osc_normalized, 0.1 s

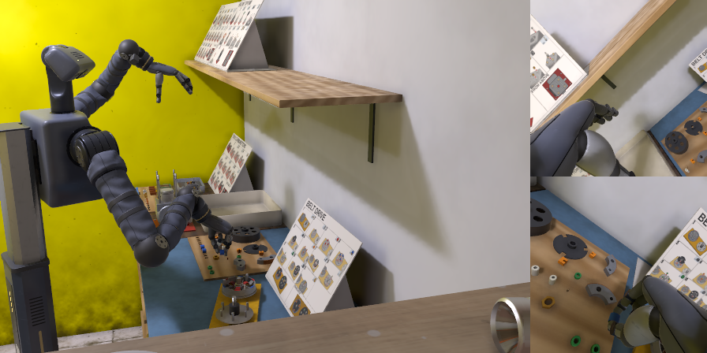R 447 -261 888, 1 3 -100, 91 -43 0, 2, tips 15 36 124, 15 61 126, 6 45 65, -10 43 57, -22 41 52. L 469 71 1373, 25 -6 -97, -85 46 -24, 96, tips 15 12 123, 21 -106 124, 4 -106 125, -13 -107 122, -28 -104 102. Camera -460 -1789 1609, 56 79 -26, 81 -58 -1

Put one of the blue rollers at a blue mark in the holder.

[-0.023, -0.149, 0.028, 0.007, -0.005, -0.060, 1.00, 0.000, 0.000, 0.000, 0.000, 0.000, 0.000, 0.000, 0.000, 0.000, 0.000, 0.000, 0.000, 0.000, 0.000, 0.000, 0.000, 0.000, 0.000, 0.000, 0.000, 0.000, -1.00, 0.000, 0.000, 0.000, 0.000, 0.000, 0.000, 0.000, 0.000, 0.000, 0.000, 0.000, 0.000, 0.000, 0.000, 0.000]
